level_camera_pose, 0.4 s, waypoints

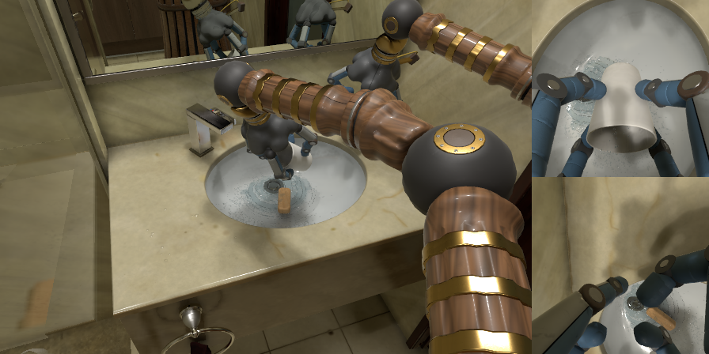R 262 567 870, -10 95 30, -38 24 -89, 15, tips 0 0 179, 34 0 132, 0 34 132, -34 0 132. L 67 594 697, 41 85 32, 91 -36 -21, 63, tips 0 37 178, 36 0 178, 1 -46 178, -48 1 179. Camera 1472, 1 70 72, 100 -2 0
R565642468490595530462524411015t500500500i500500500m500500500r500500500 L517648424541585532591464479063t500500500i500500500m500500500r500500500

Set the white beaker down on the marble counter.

L497645410508599508598494480049t501491496i491499497m498516494r515499495
